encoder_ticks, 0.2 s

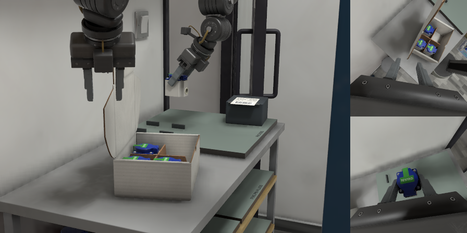R joints 98 51 -119 112 -64 -42 -3, 577 -417 166, 56 -28 -78, -48 -88 -2, 53. L joints 97 15 -107 38 -69 37 -142, 713 191 246, 7 -43 -90, -99 -15 -1, 42. Torso joints 850. Base. Camera 573 1090 424, 1 -97 -24, -100 -1 0
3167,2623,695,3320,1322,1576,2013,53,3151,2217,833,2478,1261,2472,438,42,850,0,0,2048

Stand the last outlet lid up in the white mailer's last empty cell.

3169,2564,704,3366,1296,1570,2064,47,3151,2218,834,2479,1261,2471,438,42,850,0,0,2048
